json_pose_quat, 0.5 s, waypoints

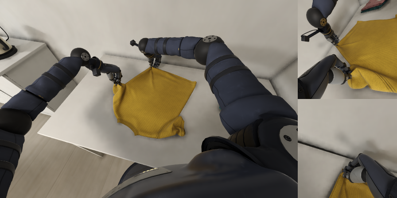R 715 -290 33, 3 2 -100, 55 -83 0, 0, tips 16 41 125, 22 54 127, 2 48 124, -12 47 122, -28 49 109. L 604 -25 64, -6 -1 -100, -26 97 0, 0, tips 14 -41 125, 22 -52 126, 5 -52 126, -12 -47 121, -27 -48 110. Base. Head -22 54. Camera 118 -27 534, 54 -22 -81, -37 -93 0
{"right": {"position": [0.715, -0.290, 0.033], "rotation": [0.007, -0.957, -0.289, -0.017], "gripper": 0.000, "thumb": [0.016, 0.041, 0.125], "index": [0.022, 0.054, 0.127], "middle": [0.002, 0.048, 0.124], "ring": [-0.012, 0.047, 0.122], "little": [-0.028, 0.049, 0.109]}, "left": {"position": [0.604, -0.025, 0.064], "rotation": [0.029, 0.129, -0.991, 0.003], "gripper": 0.000, "thumb": [0.014, -0.041, 0.125], "index": [0.022, -0.052, 0.126], "middle": [0.005, -0.052, 0.126], "ring": [-0.012, -0.047, 0.121], "little": [-0.027, -0.048, 0.110]}, "base": [0.000, 0.000, 0.000], "head": [-0.381, 0.950]}

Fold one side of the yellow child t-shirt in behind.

{"right": {"position": [0.701, -0.300, 0.048], "rotation": [0.024, -0.955, -0.288, -0.072], "thumb": [0.022, 0.084, 0.100], "index": [0.018, 0.026, 0.113], "middle": [0.005, 0.039, 0.119], "little": [-0.028, 0.048, 0.109]}, "left": {"position": [0.576, -0.044, 0.101], "rotation": [-0.030, 0.169, -0.985, -0.008], "thumb": [0.021, -0.084, 0.100], "index": [0.018, -0.027, 0.113], "middle": [0.005, -0.040, 0.119], "ring": [-0.012, -0.048, 0.122]}, "head": [-0.378, 0.950]}
